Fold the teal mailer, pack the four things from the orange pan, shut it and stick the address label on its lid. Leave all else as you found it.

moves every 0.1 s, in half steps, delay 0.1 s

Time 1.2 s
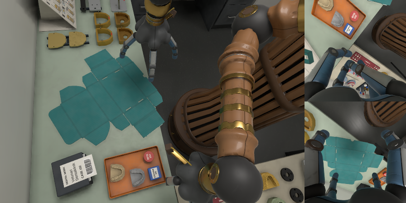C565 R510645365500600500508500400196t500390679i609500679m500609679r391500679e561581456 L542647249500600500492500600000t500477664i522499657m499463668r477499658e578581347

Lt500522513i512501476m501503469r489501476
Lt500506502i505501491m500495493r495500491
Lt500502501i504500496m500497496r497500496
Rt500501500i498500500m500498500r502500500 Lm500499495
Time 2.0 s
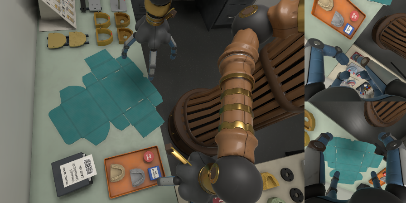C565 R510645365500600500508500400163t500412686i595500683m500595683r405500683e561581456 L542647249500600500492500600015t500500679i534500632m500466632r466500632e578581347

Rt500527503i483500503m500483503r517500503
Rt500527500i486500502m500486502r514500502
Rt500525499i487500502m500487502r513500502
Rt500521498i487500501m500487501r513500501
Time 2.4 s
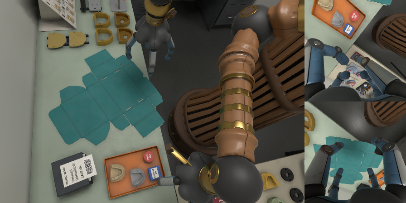C565 R510645365500600500508500400111t500446687i576500686m500576686r424500686e561581456 L542647249500600500492500600015t500500679i534500632m500466632r466500632e578581347

Rt500518498i488500501m500488501r512500501
Rt500518498i488500501m500488501r512500501
Rt500518497i489500501m500489501r511500501
Rt500518495i489500500m500489500r511500500
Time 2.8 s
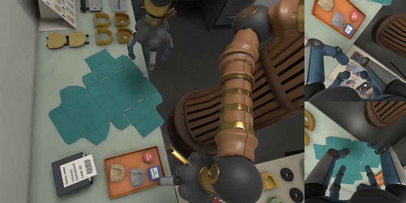C565 R510645365500600500508500400071t500471684i562500687m500562687r438500687e561581456 L542647249500600500492500600015t500500679i534500632m500466632r466500632e578581347

Rt500519494i488500500m500488500r512500500
Rt500518493i488500499m500488499r512500499
Ri488500499m500488499r512500499
R504498498i488500499m500488499r512500499
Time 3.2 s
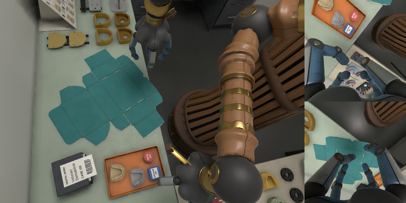C565 R510645365500600500508500400034t500493677i547500686m500547686r453500686e561581456 L542647249500600500492500600015t500500679i534500632m500466632r466500632e578581347

Ri489500499m500489499r511500499
Ri489500498m500489498r511500498
R504498500t500502499i488500498m500488498r512500498
Rt500503498i488500498m500488498r512500498
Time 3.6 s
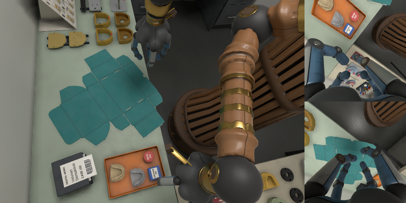C565 R511645365500600500508500400016t500496675i531500684m500531684r469500684e561581456 L542647249500600500492500600015t500500679i534500632m500466632r466500632e578581347

R498496502i489500497m500489497r511500497 L500498502500504500500
R483490504498502500500t500502498i488500496m500488496r512500496 L491492509498516502500
R467482508498504500500i488500496m500488496r512500496 L480484520497530506500
R442470513496508502500i489500496m500489496r511500496 L468474530495544507500
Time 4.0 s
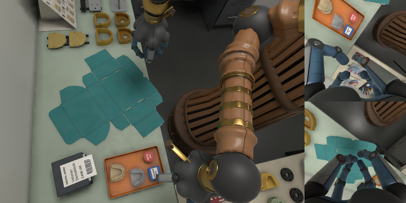C565 R505642366500600499506499400000t500498673i517500680m500517680r483500680e560579456 L539645252497600498508502600015t500500679i535500632m500466632r466500632e580582348

R421462517494510501500i489500496m500489496r511500496 L462470536493554509500
R411458520492510501500i489500496m500490496r511500496 L459468537493558509500
R409456521492510501500 L459468537495558507500
R409454521492512501500t500499501e458456495 L457470537495558509500
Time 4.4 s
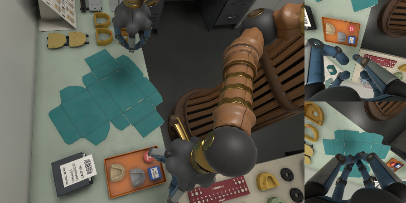C565 R487634370500600494499494400000t500498673i514500680m500512679r486500680e553573455 L530639259491599495545508589015t500500679i535500632m500466632r466500632e589587350

R407454519492512503500t500497503e459454493 L457470537495558509500
R407452521494512503500e459454489 L460470535495558509500
R409454519494512503500e460454483 L462470536495558509500
R409454519492510503500 L460468535495558509500
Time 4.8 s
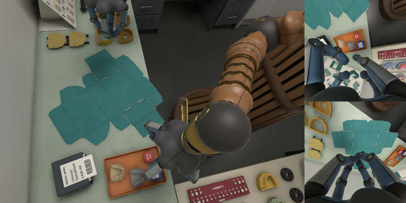C565 R466625374499599489490489401000t500498674i514499681m500513680r486499681e544562453 L520632268483598496579516559015t500500679i535500632m500466632r466500632e595591348

R409454519492510503500 L460468533495558509500
R407454521494512503500 L460470533495558509500
R411454520494512503500 L460470533495558509500e490504481
R417458518494510503500 L458468535495558509500
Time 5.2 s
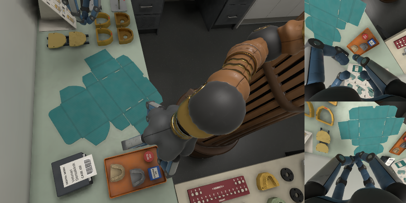C565 R445615379497598483482483403000t500498674i514499681m500513680r486499681e535551447 L510625276476597501596523518015t500500679i535500632m500466632r466500632e596594344

R428464516494510503500 L458468535495558509500
R452474510 L460470533495558509500
R475484505500504504500 L460470533495556509500
R492492503 L460468535495556509500e467488488
